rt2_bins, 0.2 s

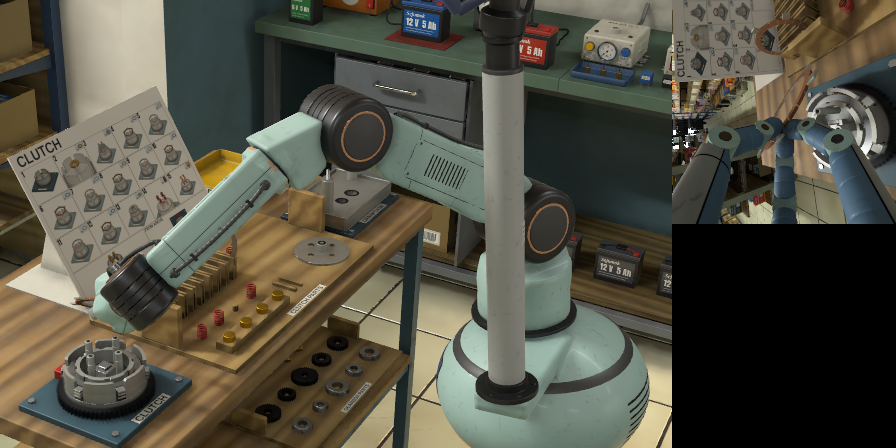R 458 395 183, 62 -57 -54, -24 52 -82, 1, tips 0 -10 147, 6 5 146, -6 5 146. Base. Camera -476 1502 1049, 41 -79 -46, -88 -47 3

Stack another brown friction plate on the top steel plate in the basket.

0 123 139 113 106 115 142 255 128 128 128 128 128 128 128 128 128 128 128 128
